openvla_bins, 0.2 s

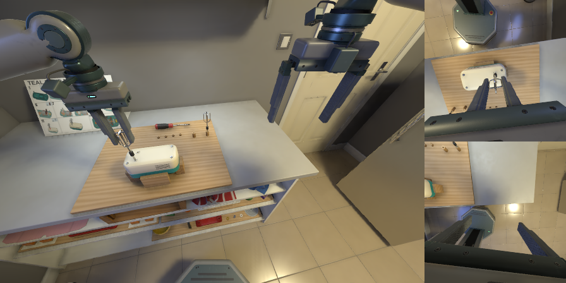R 225 -65 371, 0 73 69, 100 0 0, 128. L -277 -7 440, 0 73 69, -98 14 -14, 34. Base. Camera 1401, 0 -73 -69

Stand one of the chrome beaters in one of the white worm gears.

128 128 128 128 128 128 255 128 129 129 128 128 128 1 128 128 128
